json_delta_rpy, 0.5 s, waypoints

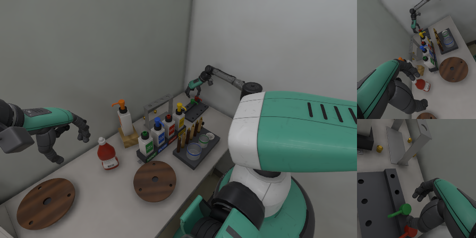R 636 -479 110, 1 -12 -99, 69 72 -8, 42, tips 15 18 124, 24 75 125, 6 75 125, -10 41 66, -21 39 60. L 430 328 463, 0 0 -100, -35 94 0, 53, tips 16 -13 125, 24 -81 126, 7 -81 126, -10 -40 66, -21 -39 60. Base. Camera 97 348 800, 45 -57 -69, -74 -67 7

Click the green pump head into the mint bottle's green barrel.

{"right": {"position": {"x": 1.4, "y": -3.0, "z": -44.7}, "rotation": {"roll": -0.6, "pitch": 0.0, "yaw": -0.3}, "index": {"index_x": 0.0, "index_y": -0.3, "index_z": 0.0}, "middle": {"middle_x": 0.0, "middle_y": -0.1, "middle_z": -0.3}, "ring": {"ring_x": 0.0, "ring_y": 0.1, "ring_z": 0.0}, "little": {"little_x": 0.3, "little_y": 0.5, "little_z": -0.4}}, "left": {"position": {"x": -0.3, "y": 0.1, "z": -0.3}, "grip": 0.56, "thumb": {"thumb_x": -0.1, "thumb_y": -0.1, "thumb_z": 0.0}, "index": {"index_x": 0.0, "index_y": -0.9, "index_z": 0.0}, "middle": {"middle_x": 0.0, "middle_y": -0.4, "middle_z": -0.1}, "ring": {"ring_x": -0.1, "ring_y": -0.1, "ring_z": -0.4}, "little": {"little_x": -0.5, "little_y": 0.0, "little_z": -0.6}}, "base": {"forward": 0.0, "left": 0.1, "turn_left": 0.0}}
